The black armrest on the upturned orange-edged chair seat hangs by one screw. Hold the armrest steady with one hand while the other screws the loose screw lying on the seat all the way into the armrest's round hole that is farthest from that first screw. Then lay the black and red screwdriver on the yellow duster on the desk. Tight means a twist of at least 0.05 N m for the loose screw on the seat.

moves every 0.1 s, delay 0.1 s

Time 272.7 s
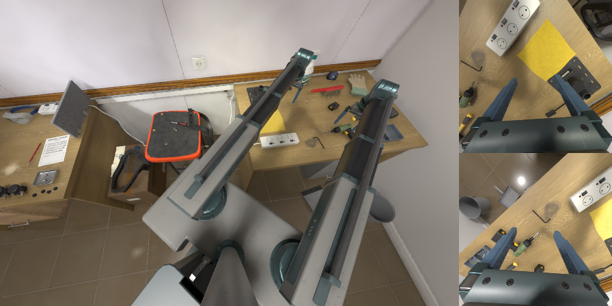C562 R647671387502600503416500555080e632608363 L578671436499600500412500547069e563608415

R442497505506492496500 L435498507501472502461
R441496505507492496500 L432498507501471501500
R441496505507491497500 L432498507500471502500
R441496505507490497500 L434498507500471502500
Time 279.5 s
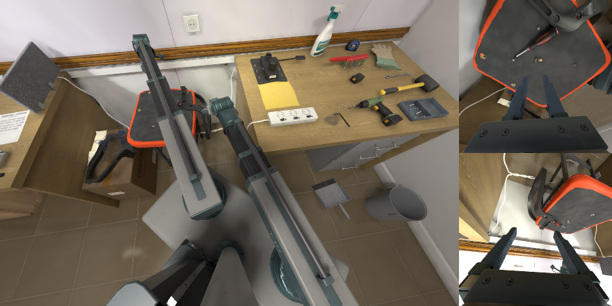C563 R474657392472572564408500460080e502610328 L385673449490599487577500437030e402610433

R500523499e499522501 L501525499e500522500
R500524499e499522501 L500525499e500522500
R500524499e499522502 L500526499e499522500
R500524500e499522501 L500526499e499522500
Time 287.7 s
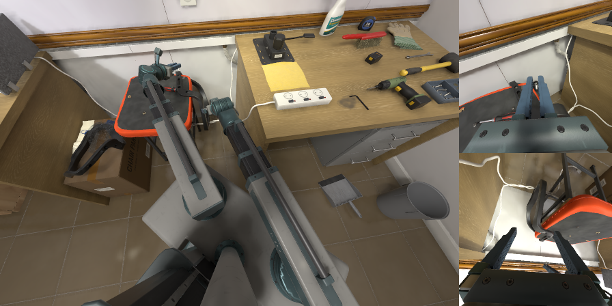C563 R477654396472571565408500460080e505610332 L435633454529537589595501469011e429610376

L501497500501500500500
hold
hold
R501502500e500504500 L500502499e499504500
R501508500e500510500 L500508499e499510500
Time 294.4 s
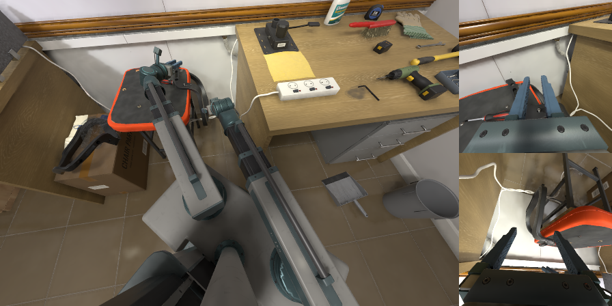C563 R478651392471569566408500460080e507608327 L436628449528532591596500471024e430608370

R500476500e499478501 L501476499e500478500
R500480499e498478503 L501480499e499478501
R500486499e499485502 L500485499e499485501
R500493499
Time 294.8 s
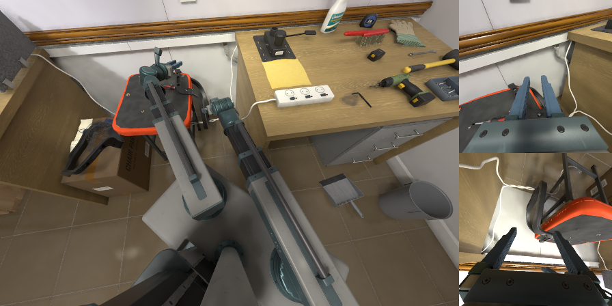C563 R479652393472571565408500461080e507607329 L438629451528533590595500470024e431607372

R501498500
hold
hold
hold
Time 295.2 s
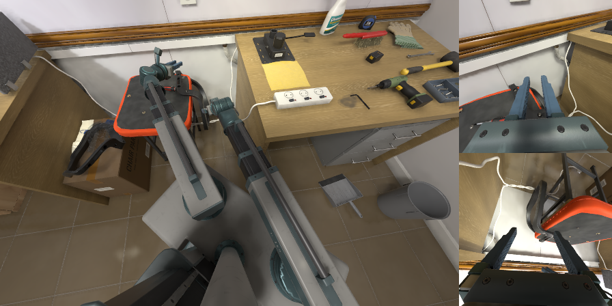C563 R478654396472571565408500460080e506610332 L435631453528533590595500470024e429610374

L497505501498503506526
L492514502496506513500
L487524504493509520500
L484530504490511524500
L482533504489513526500
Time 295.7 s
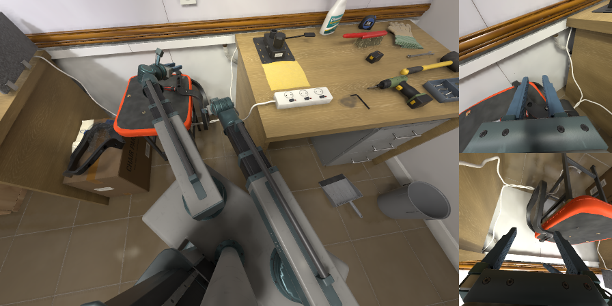C563 R478654396472570565408500460080e506609332 L431639454528546584590518460044e425609381

L481533503488514527500
L482532504488515526500
L482530504487516525500
L481527503486516523500
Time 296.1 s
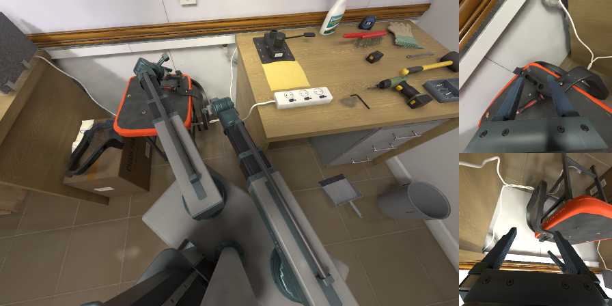C563 R478654396472570565408500460080e506609332 L424652456523567571570539441050e421609389

L480525502486516523500
L480522502485517523500
L480519503485518523500
L479512504488516524500
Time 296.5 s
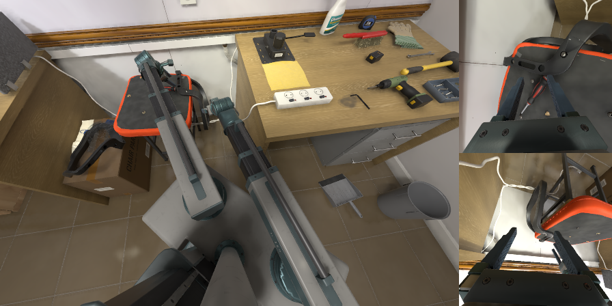C563 R478654396472570565408500460080e506609332 L414665458510587548533543416050e419609407

L477506504491516525500
R500498499 L477501505491516525500
L477499505489516524500
L479500503484515521500
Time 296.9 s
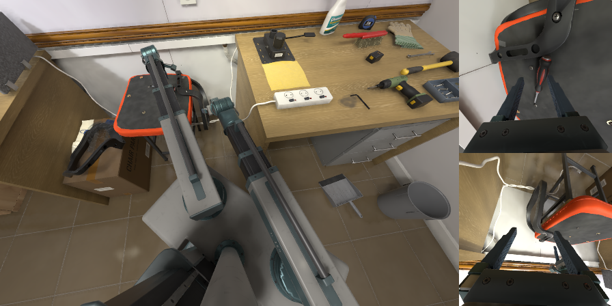C563 R478654396472571565408500460080e506609332 L406668460489593536500537407050e422609414

L482502501480512516500
L488502500480507508500
L494501498484503503500
L497500498491501501500
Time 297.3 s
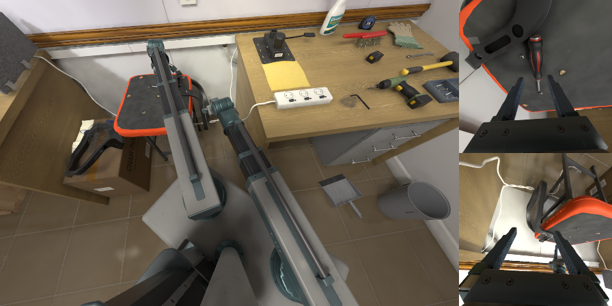C563 R477654396472571565408500460080e506609332 L398669461472595515477508403050e424609428

hold
hold
L501498499
hold
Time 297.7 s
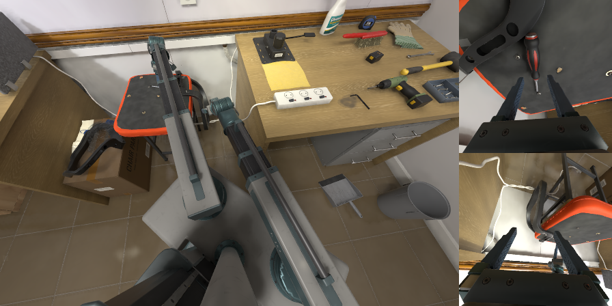C563 R477654396472571565408500460080e506609332 L397670461472596507476500403050e423609432

L499498500
L498498500
hold
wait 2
R500501499 L500500500
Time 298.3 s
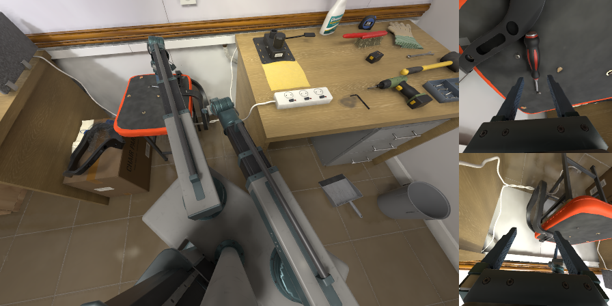C563 R477654396472571565408500460080e506609332 L397670461472596507476500403050e423609432

R500508499e500509500 L500507500e499509502
R500516499e500517500 L500515499e499517501
R500520500e500521501 L501520499e499521501
R500519500e500521500 L500519499e499521501
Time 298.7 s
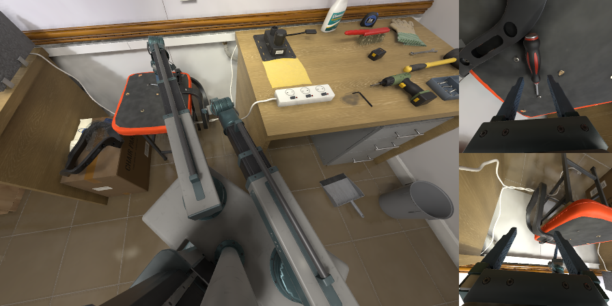C563 R473659395471571565409500460080e502613331 L392675459471596507477500403050e419613431

R501513499e500515500 L500512500e499515502
L500503499
hold
hold
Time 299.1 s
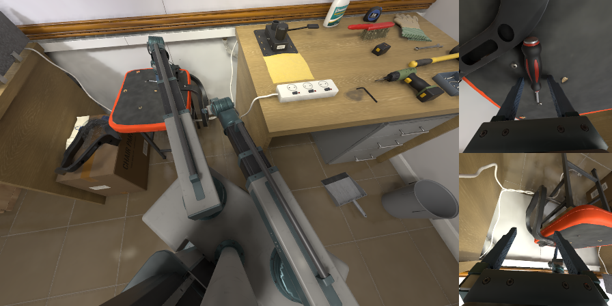C563 R476652395473571566408500462080e503608330 L396668461472596508475500403050e422608432

hold
L500498500500500500460
L500498500500500500460
L500498499500500500460
hold
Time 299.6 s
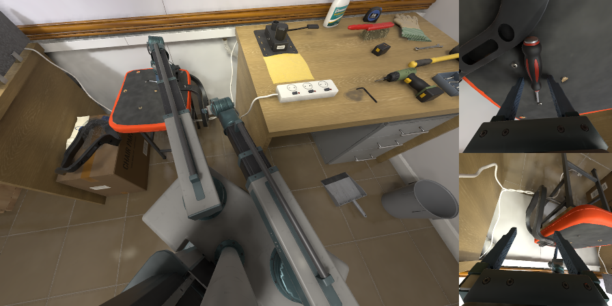C563 R476652395473571565408500462080e503608330 L396668461472596508475500403043e422608432

L501498499500500500464
hold
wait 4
R500497500 L500497500
R500492500e499494501 L500491500e499494501
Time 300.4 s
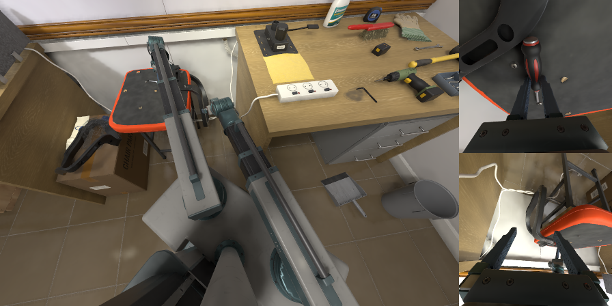C563 R476652395473571566408500462080e503608330 L396668461472596508475500403021e422608432

R500484499e499485500 L501483499e499485501
R500478499e500480500 L501477499e500480500
R500479499e500480500 L500477499e499480501
R500485499e500486500 L500484500e499486501
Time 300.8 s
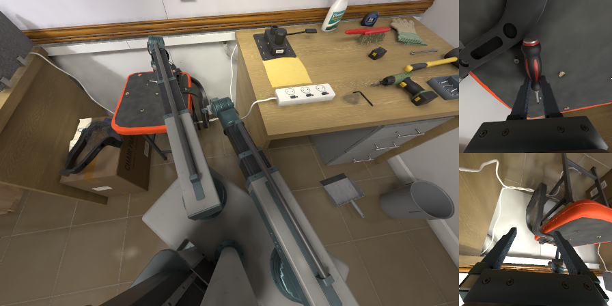C563 R473657395471571565409500460080e502613331 L392673459472596507477500403021e419613431

L500492499
hold
hold
hold
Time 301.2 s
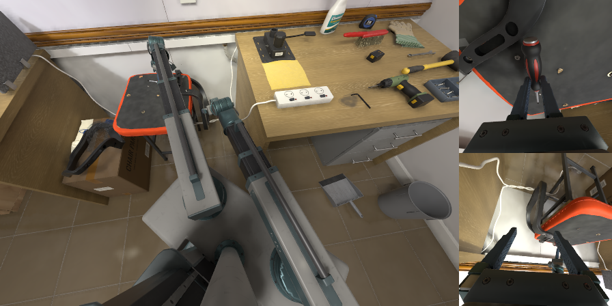C563 R479654393472571565408500461080e507610329 L399670459472596507476500403021e425610430

R498499504500498499486 L501495501507500500500
R494501510499496499500 L503493502514500500500
R490502516498494498500 L506489502522499498500
R488504519497492497500 L510485503526497494500
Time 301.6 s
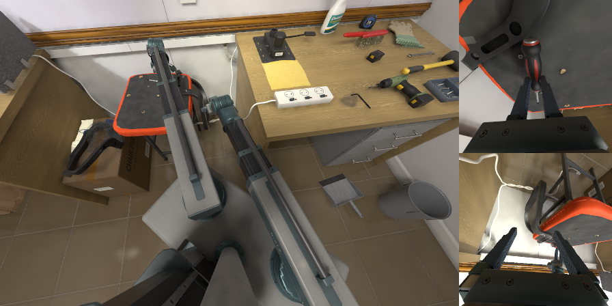C563 R478655396471572563410501457072e507610332 L400669460472594521476514404021e426610425

R486504521497491497500 L515485500525494488500
R486503522498491498500 L518485499522491482500
R486503522498491498500 L519484498521489478500
R486502522498490498500 L519481498519489477500
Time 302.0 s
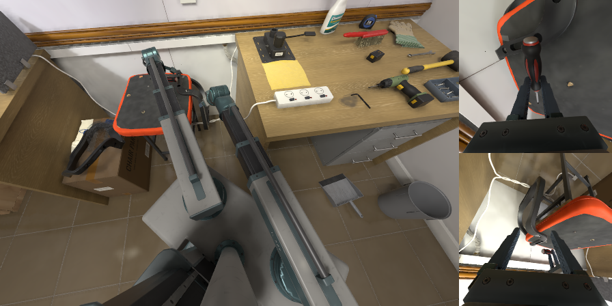C563 R469657409466575556416502445066e502609348 L404663462486585550494550414021e423609409

R486502522498490499500 L519479497517489476500
R486501521498490499500 L520478497515490475500
R486501521499490499500 L520477496512491473500
R486500522499490499500 L520477496510493471500
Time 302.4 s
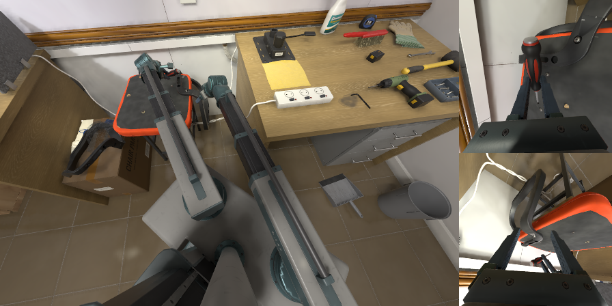C563 R462659419459578547427503432066e498609366 L414654461509571570533564431021e420609394

R486499522500489500500 L520478496506496470500
R485499522500489501500 L521479495503500470500
R486498522500489501500 L520482494498506471500
R486497522500489501500 L518484494494512473500
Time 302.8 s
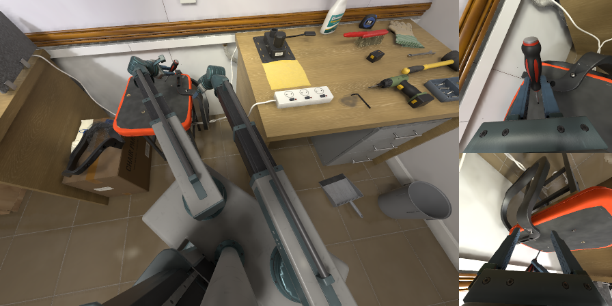C563 R458659427452578539439502421066e498610379 L424647456537558572559545433021e414610389

R486496522500489501500 L515484493491517476500
R485496522501489501500 L514484492490521479500
R485495522501488501500 L512482492490524481500
R485495522501488502500 L511479491491525482500
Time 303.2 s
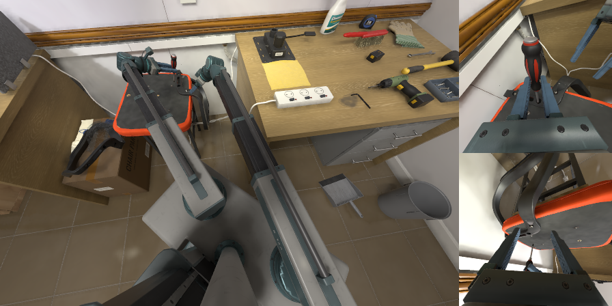C563 R450658438445577532451502413066e494609392 L428642456568550553550520416021e400609400

R486494522502489503500 L512473491492526483500
R487493520503489503500 L512469491494525483500
R489494517502491502500 L511467492497519484500
R492494512501494502500 L509469493500511487500
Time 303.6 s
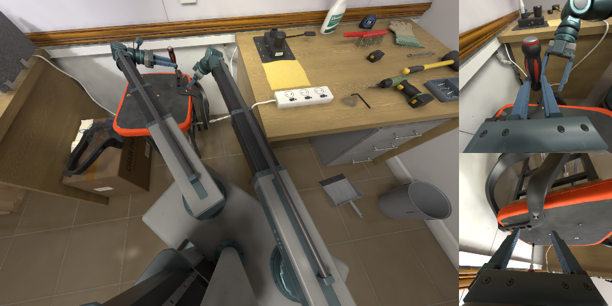C563 R446657445438575524467503406066e494610404 L435632450592533518519501402021e391610415

R496495505501497501500 L506480495501505492500
hold
hold
L500497500
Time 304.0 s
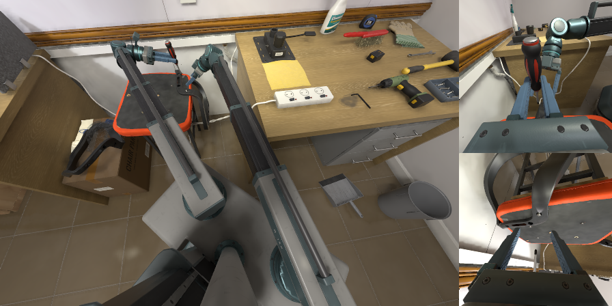C563 R445657448436574522470504405066e493610409 L437626449596524512512500401021e390610420

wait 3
R499497499 L501496499
hold
hold
L500497499
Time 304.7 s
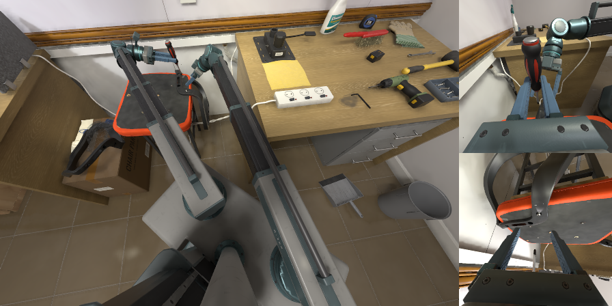C563 R445657447436574522470503405066e493610409 L437626449596524512512500401021e390610420

hold
R501499500 L500499499
R501505500e500508502 L500505499e499508500
R500514499e500516502 L500513499e499516500
R500521499e498521502 L500520499e499521500
R500526499e497523502 L500524499e500523500
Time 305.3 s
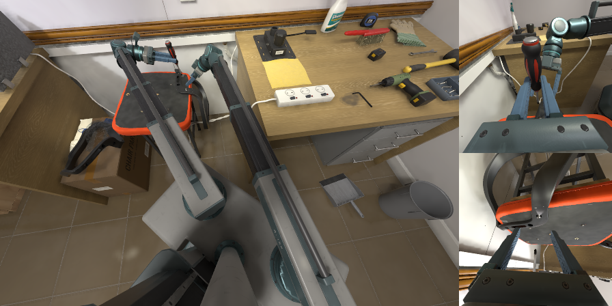C563 R445658448437574522470503405066e493611409 L437627449596524512513500401021e390611420

R500525499e497522502 L500524499e500522500
R500523499e498522502 L500522499e500522500
R501523499e499522502 L500522499e500522500
R501521499e500522501 L500519499e499522500
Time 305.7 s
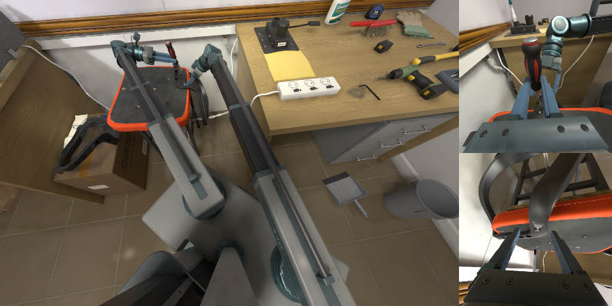C563 R443658446437575522471503404066e491610408 L435627448596525513513500401021e389610418

R500515499e502520501 L501513499e499520500
Re502511501 Le499511500
L500498499
hold
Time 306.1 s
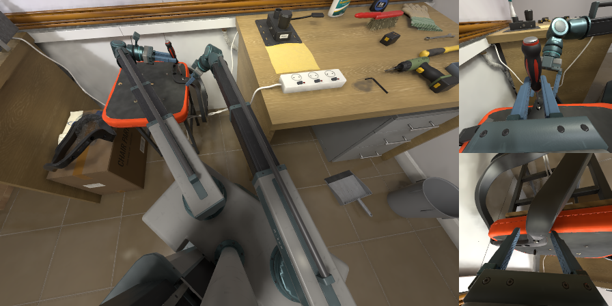C563 R443656447437574522470503405066e491609409 L435625449596524512513500401021e388609420

hold
hold
R497498499 L502498498500488500500
R495498499500500500460 L503500498500475501500
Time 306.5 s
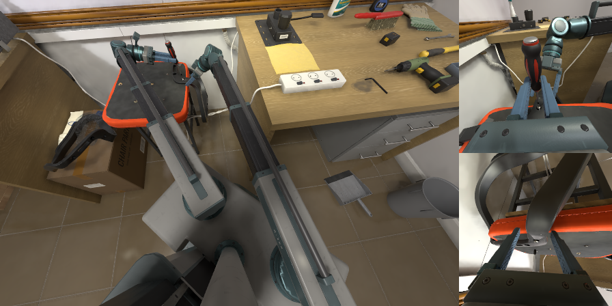C563 R442656447437574522470503405066e491609409 L435625449596524514515500401021e388609420

R496497499501501500460 L503500497500466501500
R499498500501501500460 L502499499500462501500
R500498499500500501500 L501499499500460500500
R500498500500500501460 L501499500500459500500
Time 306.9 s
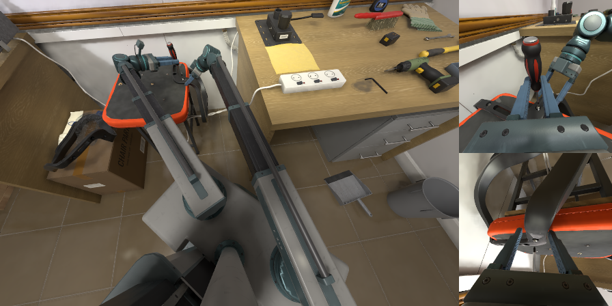C563 R441656447437574523470504405050e489609409 L436626449577526559561500421021e399609395

R501497502500500500490 L501500501499458501500
R501497502500501500490 L500500501499458501500
R501497502500501500490 L500499500499459500500
L500500499499462500500
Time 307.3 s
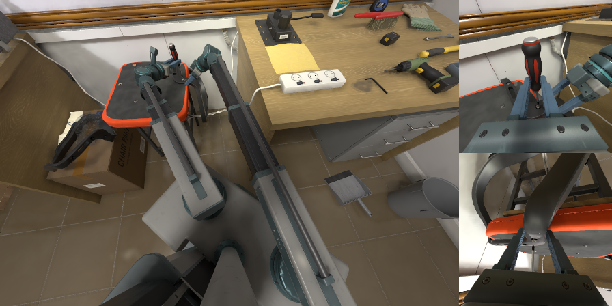C563 R441656447436574522471503404047e490609409 L436627449529527592595499470021e426609371

L500499500500470501500
L500498500500478501500
L500499500500484500500
L500498500500488500500
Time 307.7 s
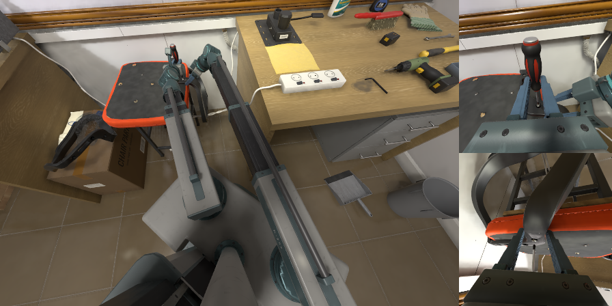C563 R441656447436574521472503404047e490609410 L435627449490528595599500511021e448609366

hold
hold
hold
hold
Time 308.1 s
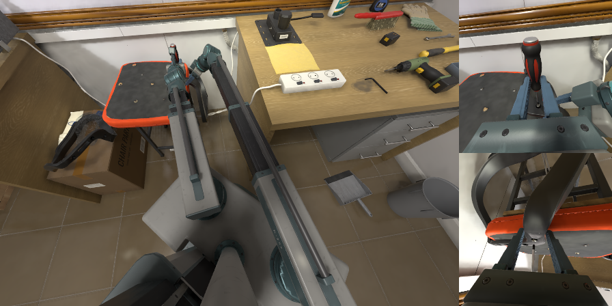C563 R441656447436574521472503404047e490609410 L435627450483528594598500518021e453609366

L501500500500498499500
L501501501499497499500
L500501501499498500500
L500501500499499500500
